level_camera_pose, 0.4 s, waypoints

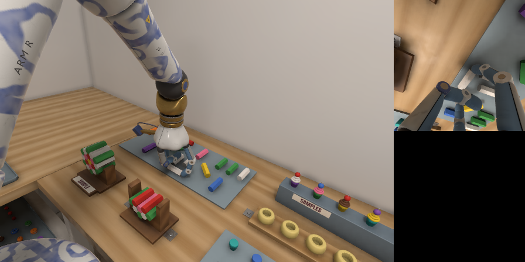R -46 408 506, 0 100 -1, 62 0 78, 51, tips 0 29 102, 31 17 148, -31 18 147. Base. Camera 1252, 3 48 88, 100 -7 0
R489602376500600499562500578051t500500500i500500500m500500500 B500500500

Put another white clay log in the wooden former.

R488597374500600499558500581036i493499499m506500499
